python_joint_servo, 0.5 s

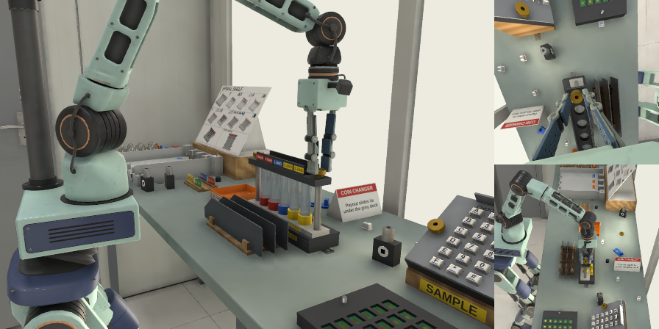R joints 43 23 27 95 -11 65 -114, 481 -191 203, 0 0 -100, -98 -17 0, 29. Torso joints 355. Base. Camera -27 -887 383, 42 88 -21, 90 -43 0
arm.servo_j([0.758, 0.393, 0.464, 1.657, -0.196, 1.136, -1.988])
arm.gripper.move(0.029)
torso.move(0.355)
base.move(0.000, 0.000, 0.000)

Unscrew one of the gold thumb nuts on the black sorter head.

arm.servo_j([0.797, 0.407, 0.517, 1.650, -0.214, 1.147, -2.267])
arm.gripper.move(0.000)
